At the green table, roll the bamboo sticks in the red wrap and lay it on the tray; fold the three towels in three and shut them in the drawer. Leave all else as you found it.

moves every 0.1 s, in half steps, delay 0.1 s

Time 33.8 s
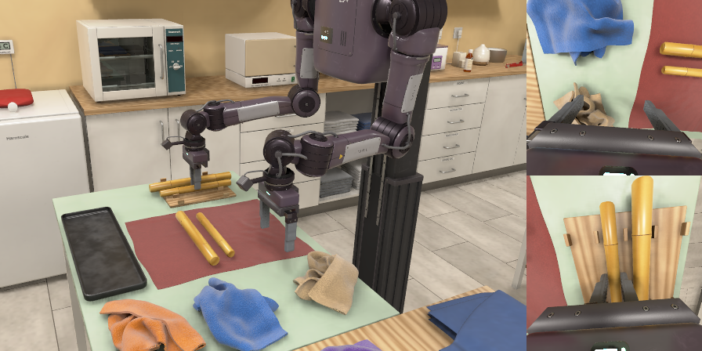C522 R450664625500600500455500589023e536594644 L512642503500600500456500590110e584594549

hold
R501500501500500500496
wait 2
R503478500
R503456500
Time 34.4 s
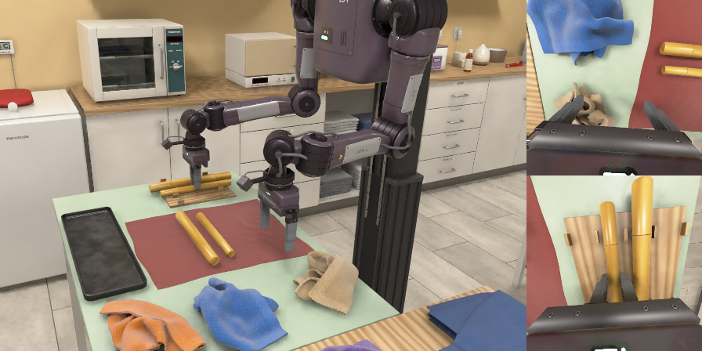C522 R450664625500600500455500589022e536594643 L512642503500600500456500590110e584594549

R500446500500500500506
R501448496500498500500
R505460477500490500500
R510476457500478500500
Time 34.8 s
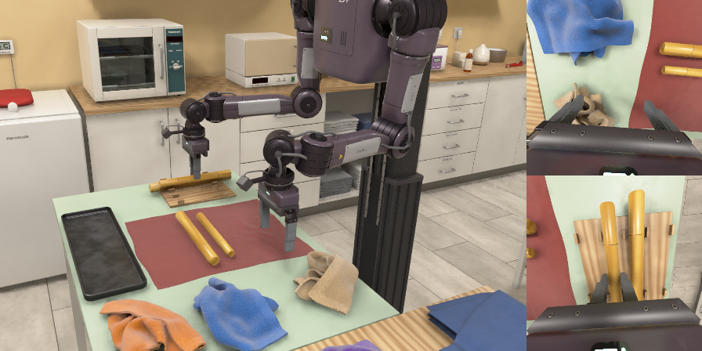C522 R450654624500600500455500589022e538594640 L512642503500600500456500590110e584594549

R513484449500472500500
R513484449500472500500
R513490446499470501500
R514498444499466501500
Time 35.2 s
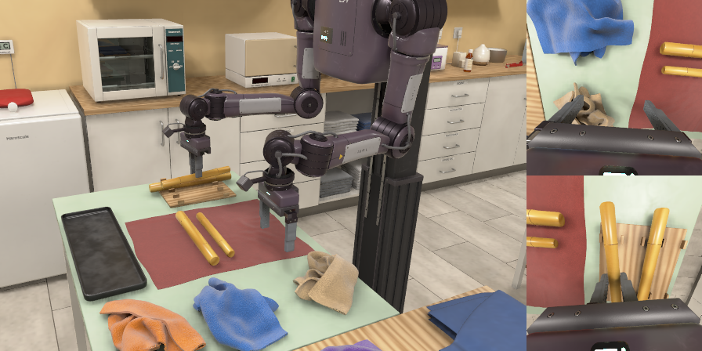C522 R452649614501600500439500579022e538594639 L512642503500600500456500590110e584594549

R514502444500466500500
R513502443500466500500
R514502442500464500500
R515502443500464500500
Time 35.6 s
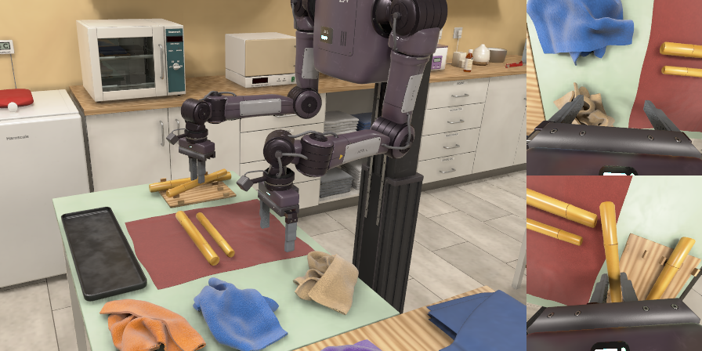C522 R455650601500600500420500561022e536594638 L512642503500600500456500590110e584594549

R514502442499466501500
R515502443499466499500
R514502444499464499500
R514502442500464500500
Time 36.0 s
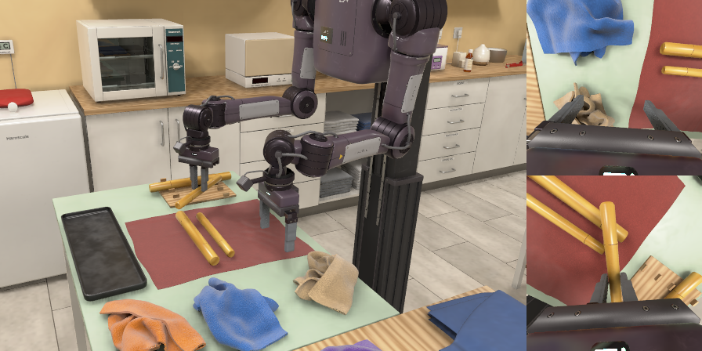C522 R458651588500600500407500537022e532594636 L512642503500600500456500590110e584594549

R515502443500466500500
R514500444500466500500
R513500443499464501500
R514500442499464501500
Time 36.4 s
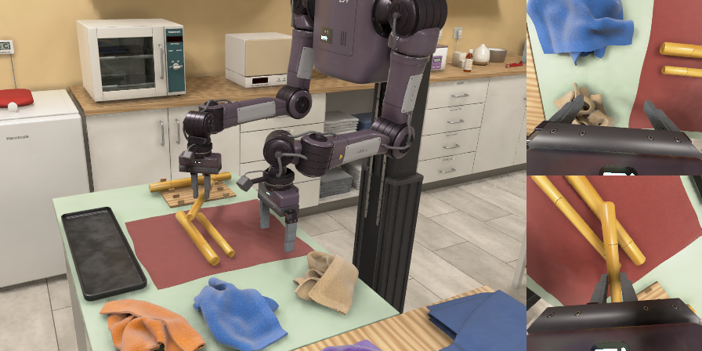C522 R460651576500600501401500510022e527593632 L512642503500600500456500590110e584594549

R515502443499466499500
R514502444499466499500
R514500444500466500500
R514500444500466500500
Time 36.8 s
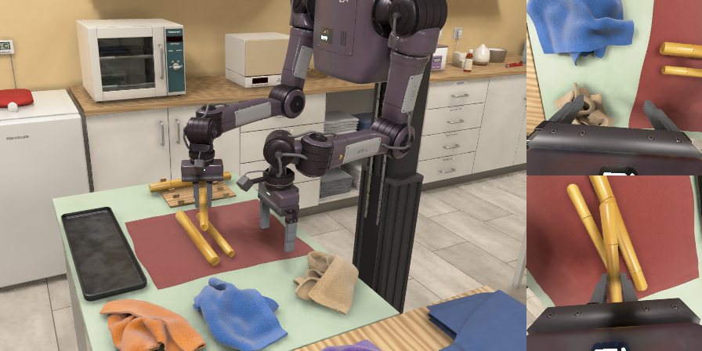C522 R463652563500600500401500483022e521591627 L512642503500600500456500590110e584594549

R514502444499464501500
R513504449499466501500
R508512469500480500500
R504522490
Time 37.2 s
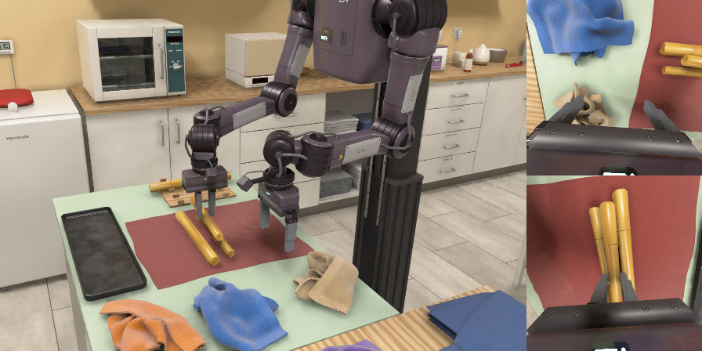C522 R466653550500600500409500457022e515588621 L512642503500600500456500590110e584594549

R500528503
R500524506
R502514504
R501504501
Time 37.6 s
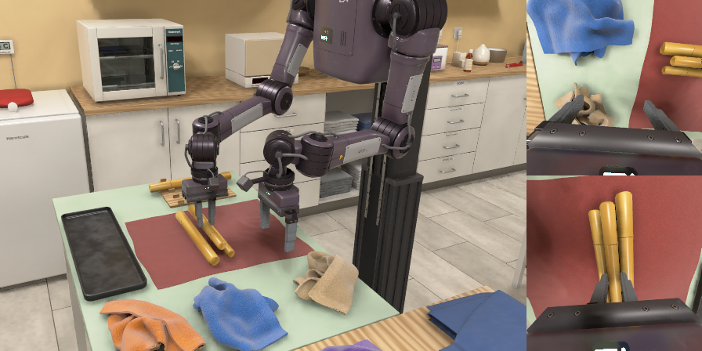C522 R466659549500600500411500455022e512587621 L512642503500600500456500590110e584594549

hold
hold
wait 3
R502498504
hold
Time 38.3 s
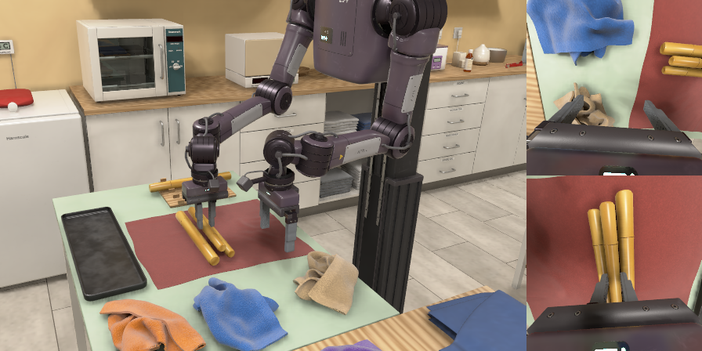C522 R466659549500600500411500455022e512587621 L512642503500600500456500590110e584594549

hold
hold
R501498501500500500510
R501498501500500500507
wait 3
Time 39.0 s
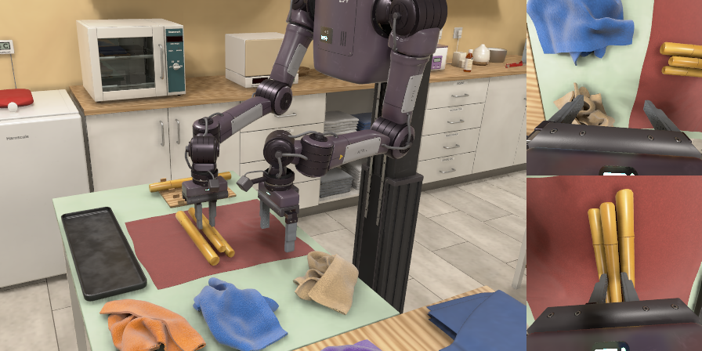C522 R466659549500600500411500455031e512587621 L512642503500600500456500590110e584594549

hold
hold
hold
R503478503500500500510
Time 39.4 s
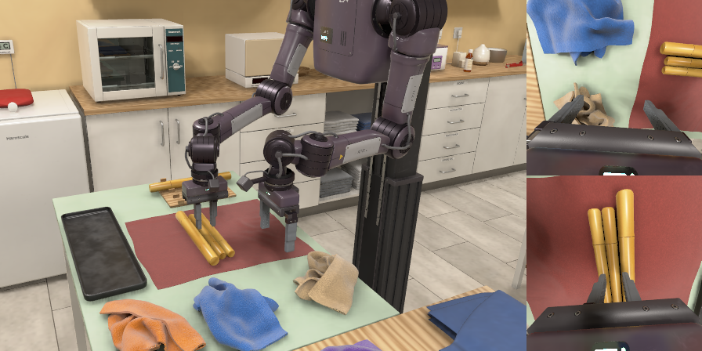C522 R466659549500600500411500455029e512587621 L512642503500600500456500590110e584594549

R502460507500502500500
R495470528500514500500
R487488554500528500500
R485498568500534500500
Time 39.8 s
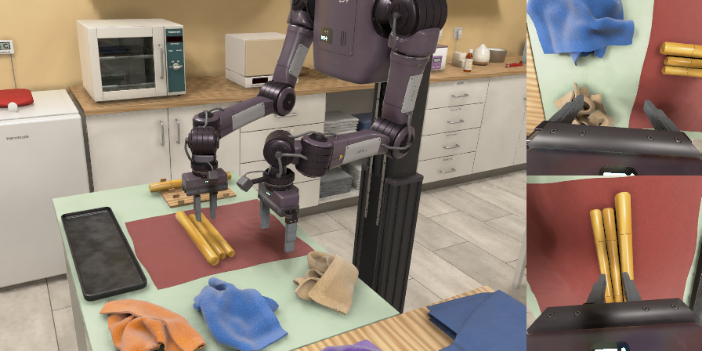C522 R466654551500600500409500459036e515588622 L512642503500600500456500590110e584594549

R485500568500534500500
R484500567500534500500
R485498566500534500500
R485498566500534500500
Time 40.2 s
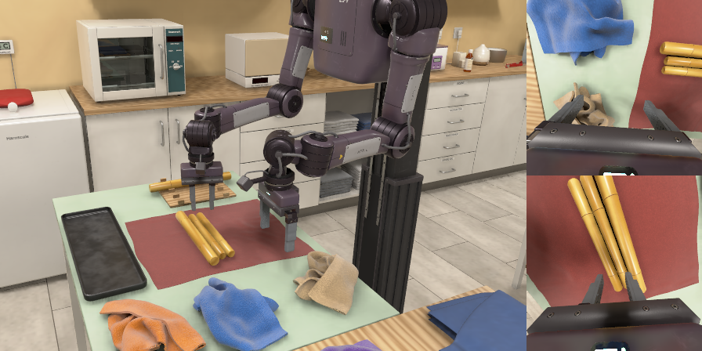C522 R462654566500600500401500484039e521592629 L512642503500600500456500590110e584594549

R485498566500534500500
R485498566500534500500
R485498566501534501500
R485498566501534501500
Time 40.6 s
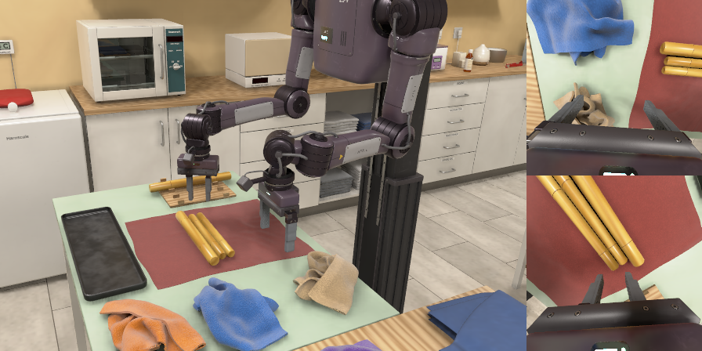C522 R458654580500600500401501511039e527593634 L512642503500600500456500590110e584594549

R485500566500534500500
R486500564500532500500
R486498564500532500500
R485498566500534500500
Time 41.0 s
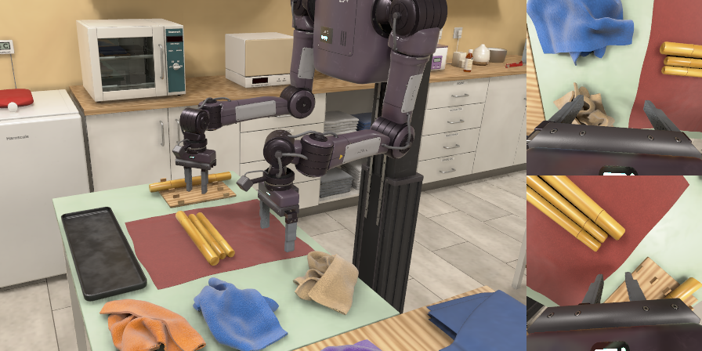C522 R454654595500600500407500536039e531594638 L512642503500600500456500590110e584594549

R485498566500534500500
R485498566501534501500
R486498564501534501500
R486498564500534500500
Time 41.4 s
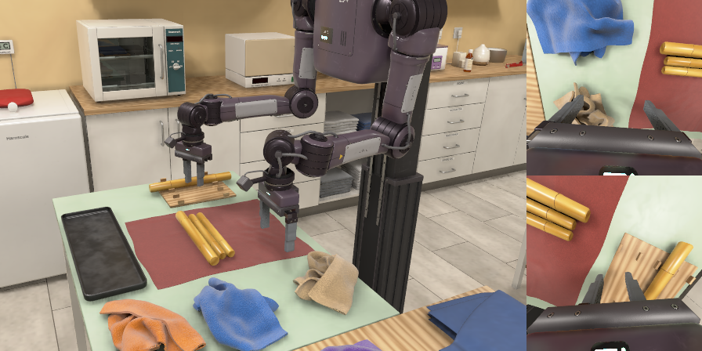C522 R451654609500600500419500559039e534594639 L512642503500600500456500590110e584594549

R485498566500534500500
R485498566500534500500
R485498566501532501500
R486498564501532501500
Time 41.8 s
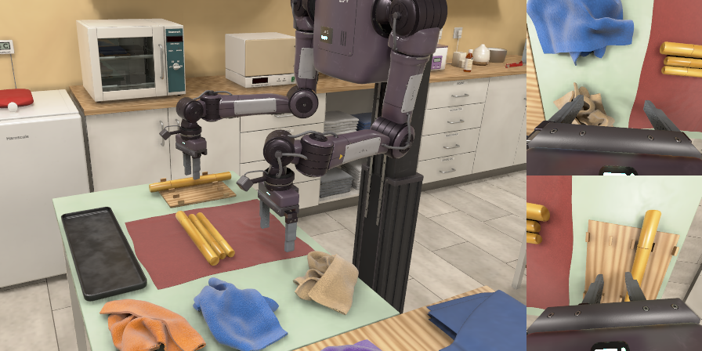C522 R447653624500600499437501578039e534594640 L512642503500600500456500590110e584594549

R488500560500532500500
R491510536500520500500
R497522511
R501528501
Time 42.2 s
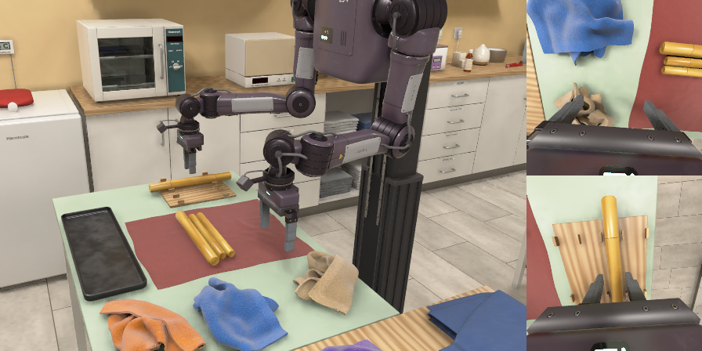C522 R444655635500600499455501589039e533594641 L512642503500600500456500590110e584594549

R503530500
R503530500
R503526500
R503516500
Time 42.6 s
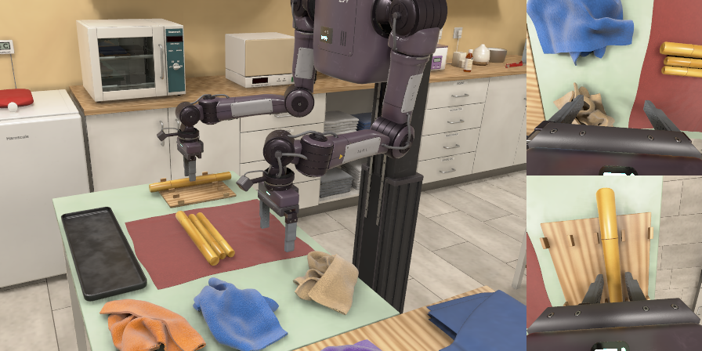C522 R444661636500600500455500589039e532594643 L512642503500600500456500590110e584594549

hold
hold
hold
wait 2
R503498497
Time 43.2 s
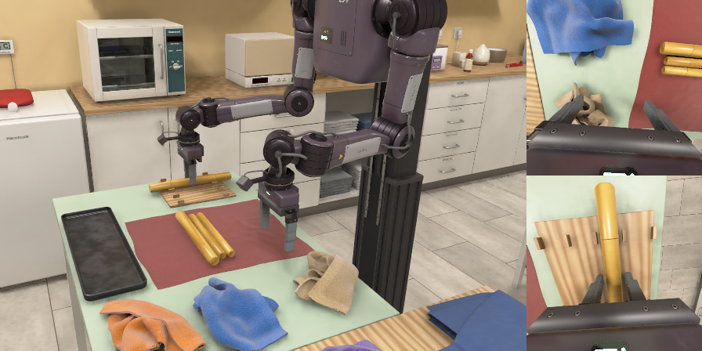C522 R444664636500600500455500589039e532594644 L512642503500600500456500590110e584594549

hold
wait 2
R501498499500500500496
hold
hold
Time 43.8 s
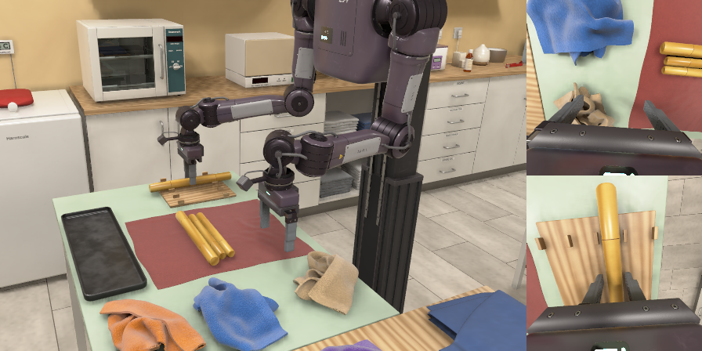C522 R444664635500600500455500589039e532594644 L512642503500600500456500590110e584594549

R501498501500500500496
R501498501500500500496
R503498500500500500496
R503498500500500500496
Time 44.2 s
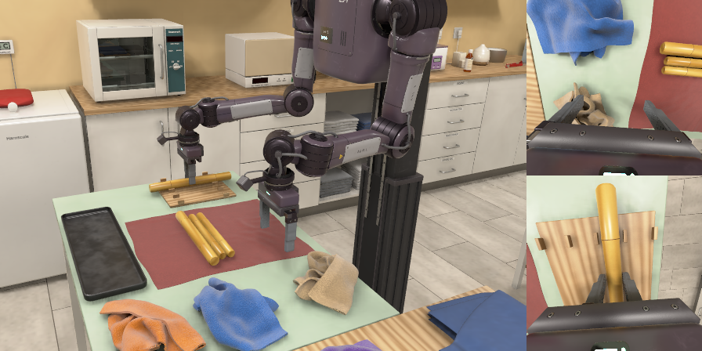C522 R444664635500600500455500589029e532594644 L512642503500600500456500590110e584594549

R503498500500500500496
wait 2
R503476500
R503456500
R501446499
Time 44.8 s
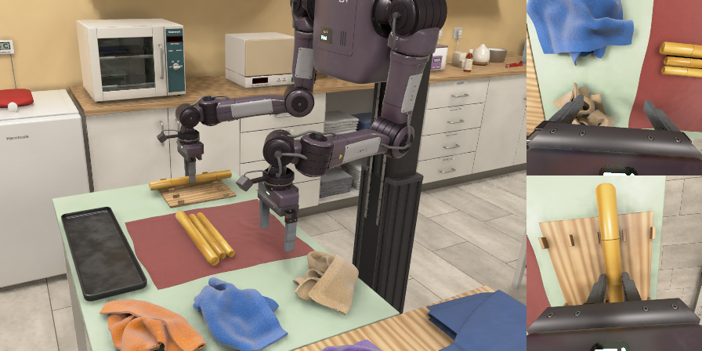C522 R444660635500600500455500589029e532594643 L512642503500600500456500590110e584594549

R503448494500498500500
R508462474500488500500
R516478451500478500500
R518482443500474500500
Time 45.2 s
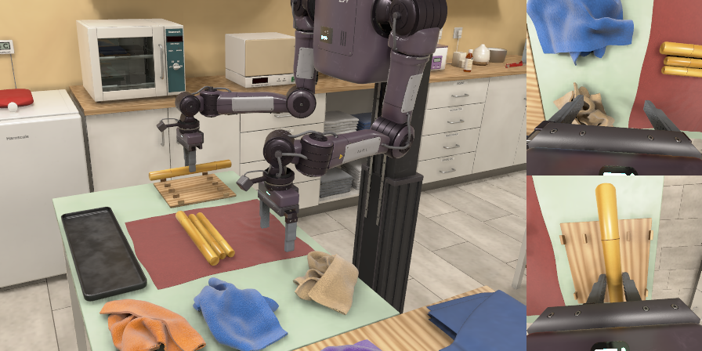C522 R445651631500600500450500586029e534594640 L512642503500600500456500590110e584594549

R521484440500472500500
R521490437500470500500
R519498436500466500500
R519500436499464501500
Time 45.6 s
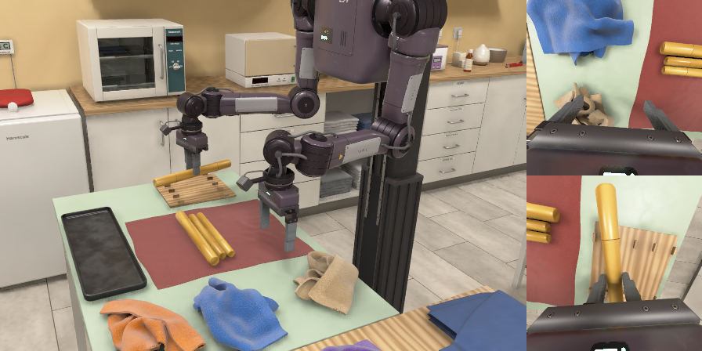C522 R449649618500600500432500573029e535594638 L512642503500600500456500590110e584594549

R519500436499466501500
R522500436500466500500
R522500436500464500500
R521500434499464499500
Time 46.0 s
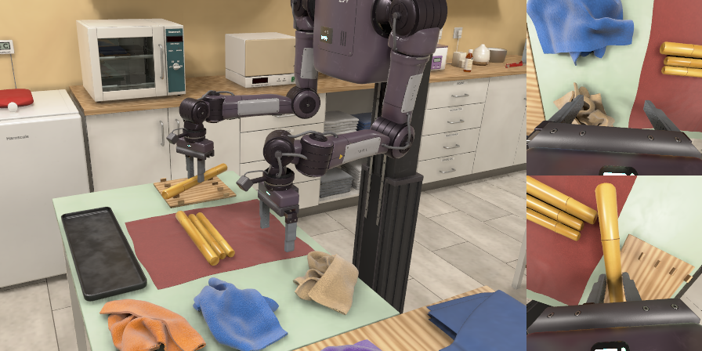C522 R453650604500600500415500552029e535594638 L512642503500600500456500590110e584594549

R519500436499466499500
R521500437500466500500
R521500437499464501500
R521500437500466500500
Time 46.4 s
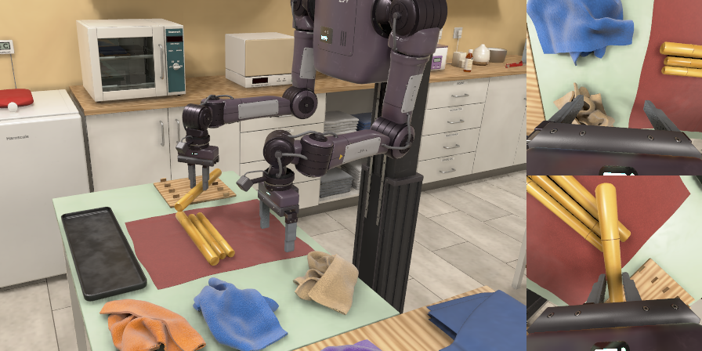C522 R457650589500600500404500527029e532594636 L512642503500600500456500590110e584594549

R522500436500466500500
R519498436500464500500
R519500436499464499500
R521500437499466499500
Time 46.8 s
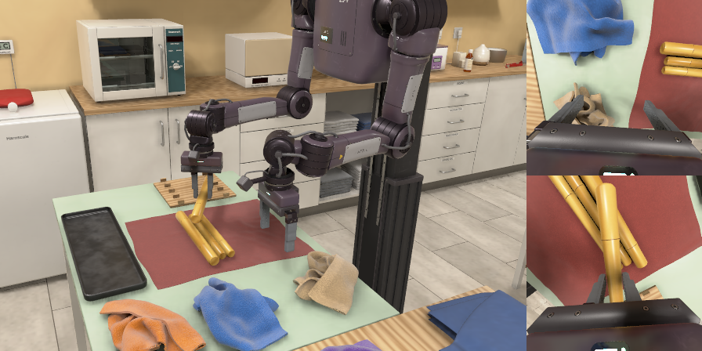C522 R462650575500600501400500500029e528593633 L512642503500600500456500590110e584594549

R521500437499466501500e467490474
R521498437499466501500
R519500439500466500500
R519500436500464500500
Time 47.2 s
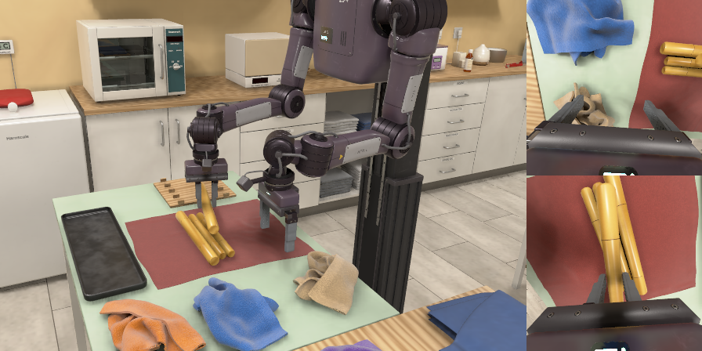C522 R466651560500600500404500473029e522591627 L512642503500600500456500590110e584594549

R520500441500466500500
R513512466499480499500
R504526490
R500532503
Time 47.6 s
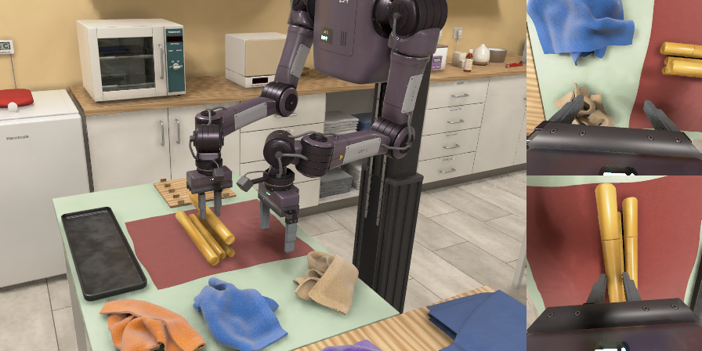C522 R469654550501600500411501455029e516588621 L512642503500600500456500590110e584594549

R500530506
R502522504
R501514501
R501506501
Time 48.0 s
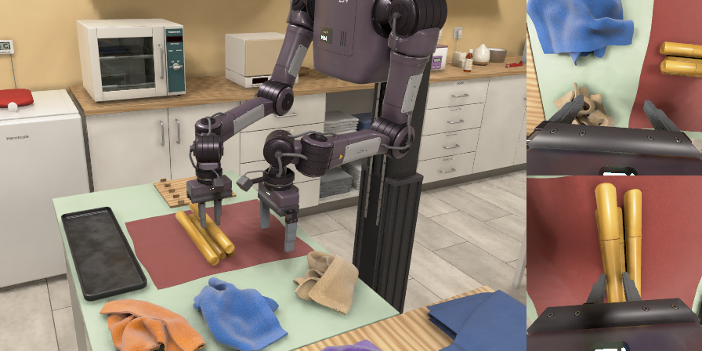C522 R469660550501600500411501455029e513588623 L512642503500600500456500590110e584594549

hold
hold
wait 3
R502500504
hold
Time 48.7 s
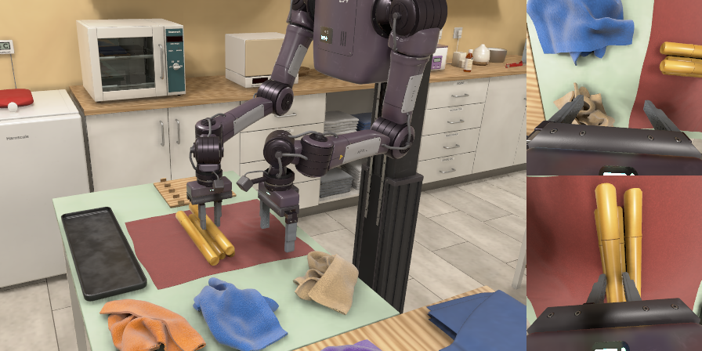C522 R469660550500600500411500455029e513588623 L512642503500600500456500590110e584594549

hold
hold
R501498501500500500510
R501498501500500500506
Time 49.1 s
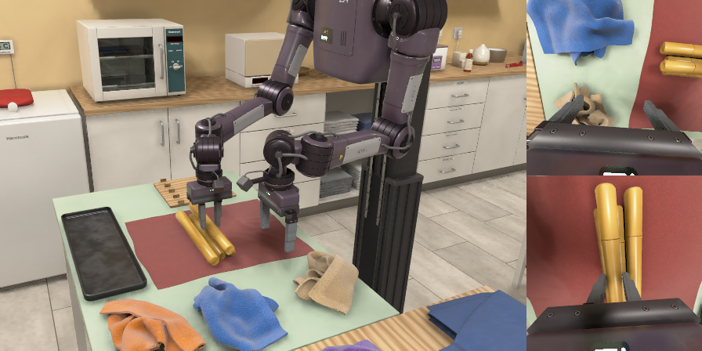C522 R469660550500600500411500455029e513588623 L512642503500600500456500590110e584594549

hold
hold
hold
hold
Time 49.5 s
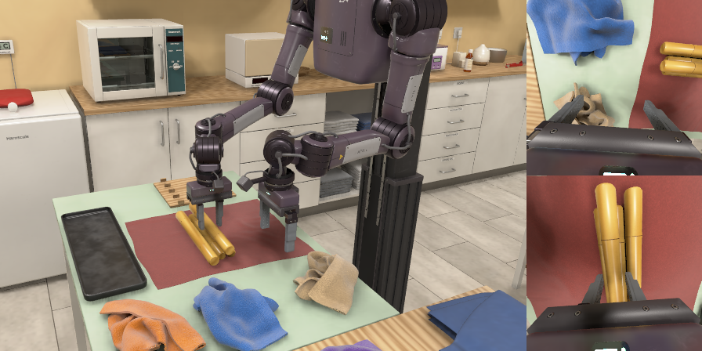C522 R469660550500600500411500455038e513588623 L512642503500600500456500590110e584594549

hold
hold
hold
R501478501 L477500495495500509460
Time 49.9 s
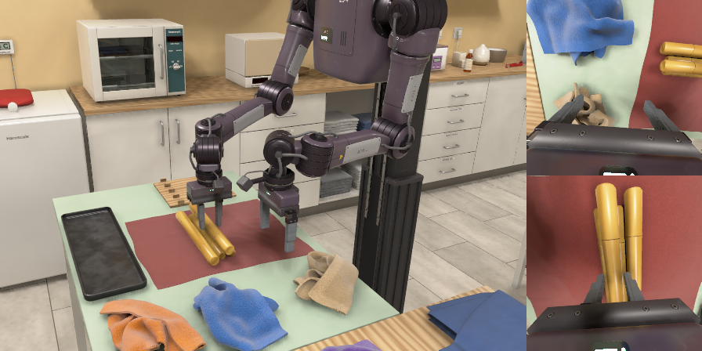C522 R469660550500600500411500455035e513588623 L512642503500600500456500590110e584594549

R501456501 L453500489491500519460
R503448500 L444500486491500521460
R501450501 L446500487491502519500
R492466506 L456498497492514512460
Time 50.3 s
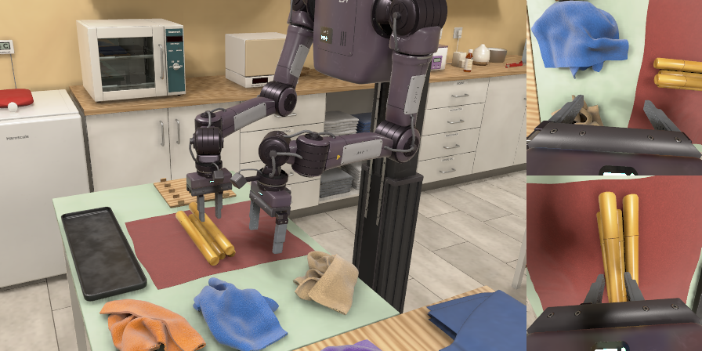C522 R469653550500600500411500455035e516589622 L503643501490599495456500590109e586594542

R482484510 L468498508494526503460
R476492511 L471496514496532499460
R476492511 L471496514494534497468
R478492512 L471496514494534497500
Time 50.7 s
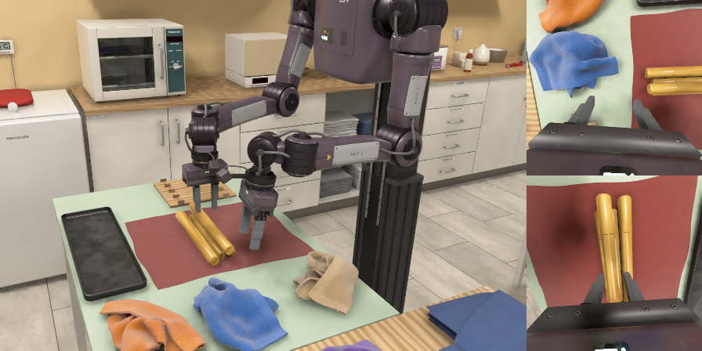C522 R466648551500600500411500455035e516588620 L495643501485599493471503596070e584594535

R478492512 L472496512494534497500
R479492511 L472496512496534499500
R479492511 L471496511496534499500
R476490511 L471498511494532497500
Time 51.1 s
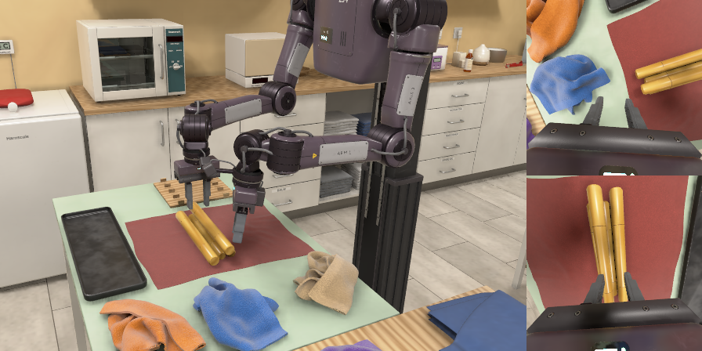C522 R460647553500600500411500455035e514587619 L488642503485599492497507600038e578593532

R476490511 L472498512494532497500
R479492510 L472496512494534497500
R479492510 L472496512496534499500
R476490511 L472496512496532499500
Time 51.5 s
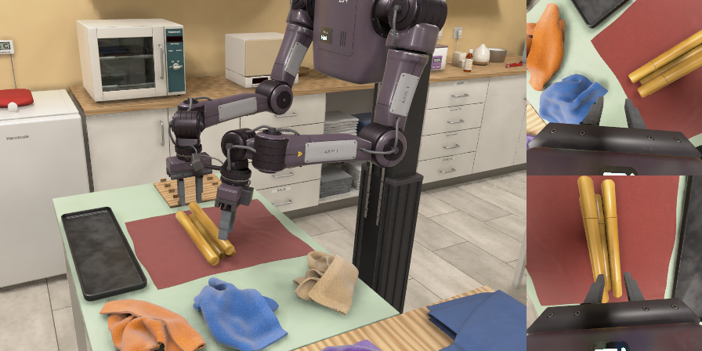C522 R455645555500600500411500455035e512586619 L481642505485599492523511597038e572592527

R478490509 L472496512494532497500
R479492510 L472496512494534497500
R478492509 L472496512494534497500
R476492508 L469496515497532494500
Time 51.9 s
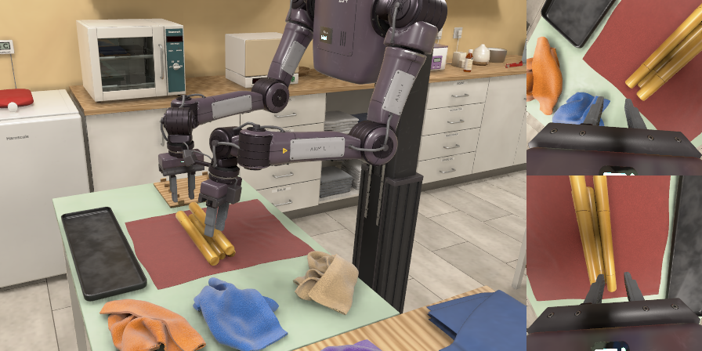C522 R449644557500600500411500455035e509585618 L475642508485599492547514587038e566589524

R473492508 L465496519503532491500
R473492508 L464494524504534490500
R473492508 L465494522503534489500
R473492508 L467494521503534489500e434456485
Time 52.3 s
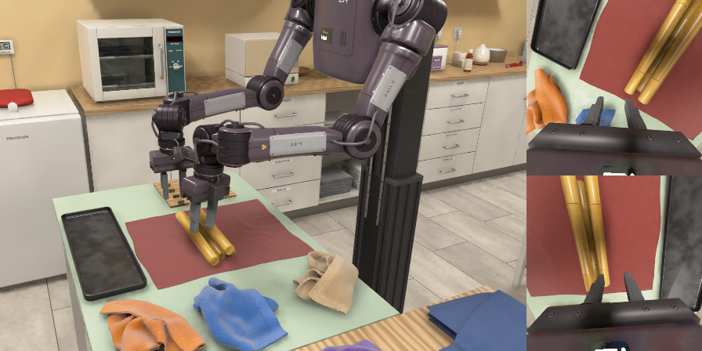C522 R443642559500600500411501455035e505583618 L467641511489599496568510572038e555585522

R475492506 L467494521501534490500
R475492504 L467494521501534490500
R476492505 L471494519501530490500
R486494506 L483494512503518494500
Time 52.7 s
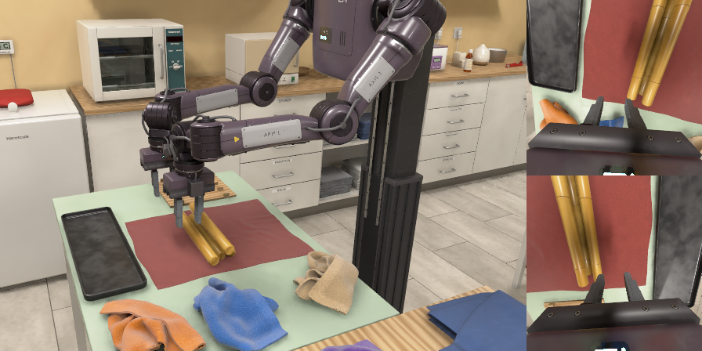C522 R437641560501600500410500455035e500580617 L459641516497600499586503552038e542575520

R497496503 L497496506501506499500
hold
hold
hold
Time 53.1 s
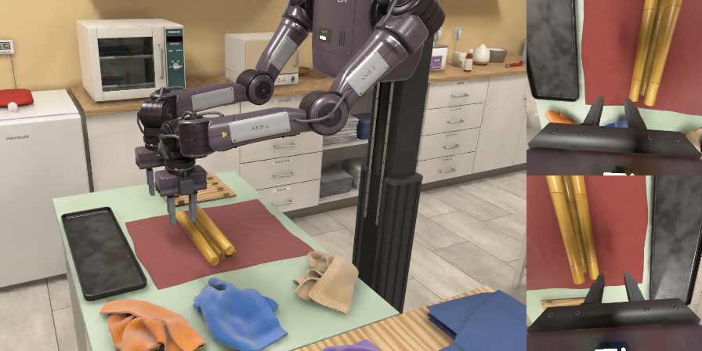C522 R435641560500600500411500455035e498579617 L456640517500600500590500545038e537571520

hold
B503500500
B511500501
B521499502
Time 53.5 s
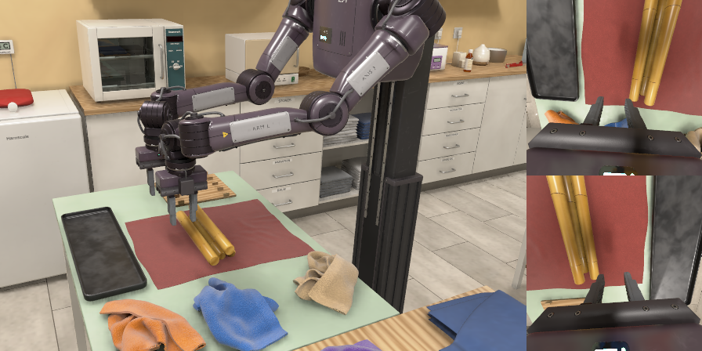C522 R435640560500600500411500455035e498578617 L456640517500600500589500545038e537571520

B528498502
R496504499500500500500 B529499502
B524499501
B513499500
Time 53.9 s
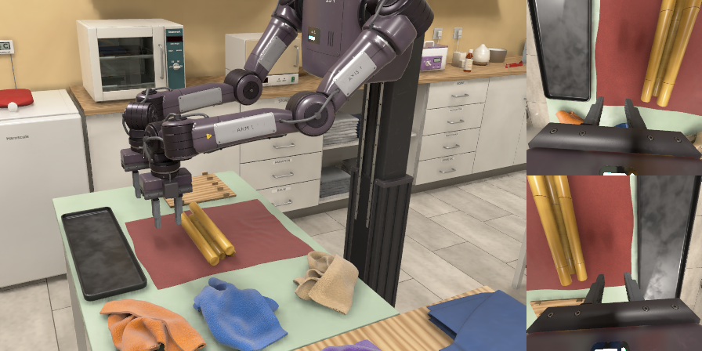C522 R424641554500600500411500455035e487578612 L446640512500600500589500545038e527571515

hold
hold
hold
hold
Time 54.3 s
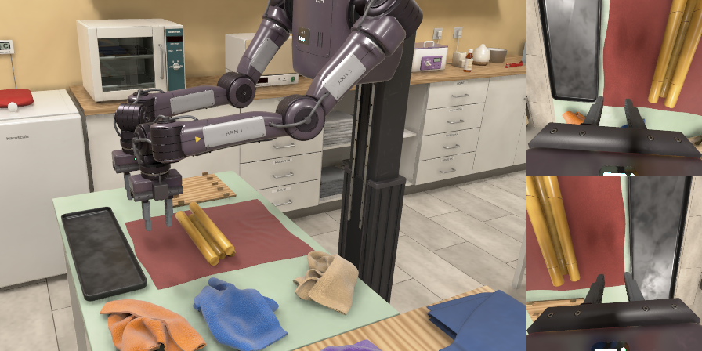C522 R422640554500600500411500455035e486579611 L443640511500600500589500545038e525572514

hold
hold
hold
hold
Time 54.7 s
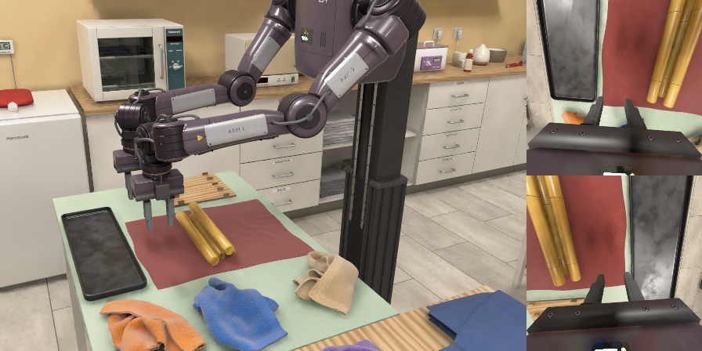C522 R422641553500600500411500455035e485578611 L443641511500600500589500545038e525571514

hold
hold
R501504501 L503504500
R499518501e490512499 L501518499e494510497
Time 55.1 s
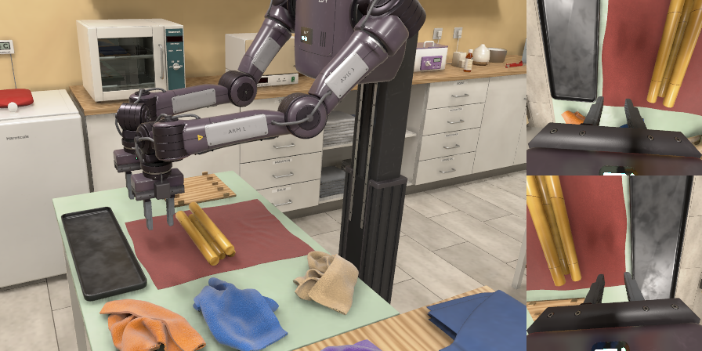C522 R422641554500600500411500455035e485579611 L444640511500600500589500545038e525571514

R501534501e491530497 L501534499e494530497
R504544501e493538499 L501544501e496538499
R503546500e492536500 L503544503e496536496
R503544503e493536499 L506542503e496536496
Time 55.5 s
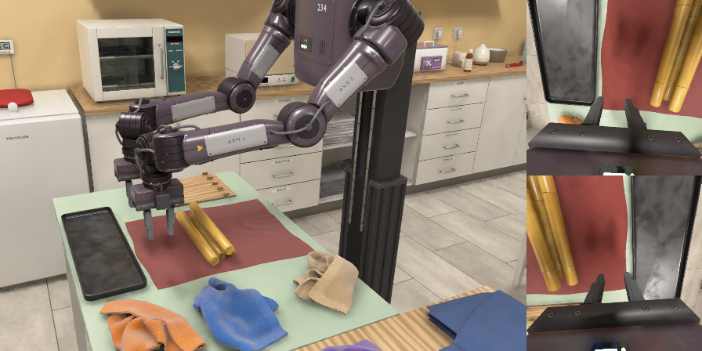C522 R422648553500600500411500455035e485585611 L443647510500600500589500545038e525577514

R501532501e494536497 L503532500e496536499
R503516500e497528494 L501516501e493528502
L503504503e494510500
Le494496497
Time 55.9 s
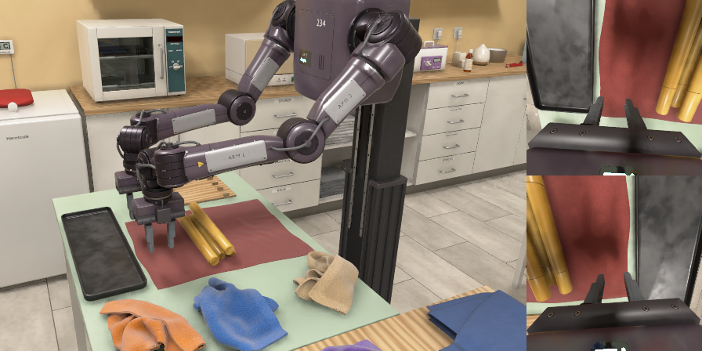C522 R422656554500600500411500455035e485593611 L443655511500600500589500545038e525586514

hold
hold
R501502501 L503500500500500500497
R499516501 L501516501
